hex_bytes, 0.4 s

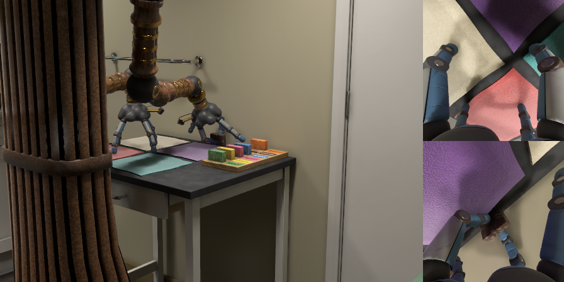R 23 469 2361, 36 83 42, 54 -56 63, 30, tips 0 -24 178, 146 0 158, 0 25 179, -143 0 160. L -316 484 2271, 0 100 0, 76 0 -65, 195, tips 0 110 179, 110 0 179, 0 -110 179, -110 0 179. Base. Camera 1327, 0 20 98, 100 0 0

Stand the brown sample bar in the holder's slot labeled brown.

7FF7BE7968898017FEFC080087B7C279880085680173F79E871800860800800800800800800000800800800800800800800800800800800800800800800
